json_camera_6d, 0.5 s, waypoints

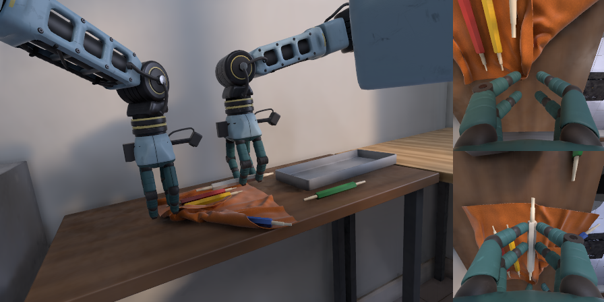R 44 53 556, 12 98 18, 35 13 -93, 9, tips 19 -7 130, 19 19 131, -19 18 131, -19 -8 130. L -120 100 478, 10 98 18, 37 13 -92, 23, tips 19 19 131, 19 -19 131, -19 -19 131, -19 19 131. Base. Camera 216, -11 -98 -18
{"right": {"position": [0.044, 0.053, 0.556], "rotation": [0.929, -0.178, 0.325, 0.349, 0.129, -0.928], "gripper": 0.009, "thumb": [0.019, -0.007, 0.130], "index": [0.019, 0.019, 0.131], "middle": [-0.019, 0.018, 0.131], "ring": [-0.019, -0.008, 0.130]}, "left": {"position": [-0.120, 0.100, 0.478], "rotation": [0.922, -0.165, 0.351, 0.374, 0.133, -0.918], "gripper": 0.023, "thumb": [0.019, 0.019, 0.131], "index": [0.019, -0.019, 0.131], "middle": [-0.019, -0.019, 0.131], "ring": [-0.019, 0.019, 0.131]}, "base": [0.000, 0.000, 0.000]}

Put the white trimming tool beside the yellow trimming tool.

{"right": {"position": [0.001, 0.097, 0.564], "rotation": [0.922, -0.168, 0.350, 0.372, 0.130, -0.919], "gripper": 0.000, "thumb": [0.019, 0.002, 0.126], "index": [0.019, 0.006, 0.127], "middle": [-0.019, 0.005, 0.126], "ring": [-0.019, 0.002, 0.125]}, "left": {"position": [-0.126, 0.076, 0.470], "rotation": [0.922, -0.164, 0.352, 0.374, 0.131, -0.918], "gripper": 0.023, "thumb": [0.019, 0.020, 0.131], "index": [0.019, -0.020, 0.131], "middle": [-0.019, -0.019, 0.131], "ring": [-0.019, 0.018, 0.131]}, "base": [0.000, 0.000, -0.001]}
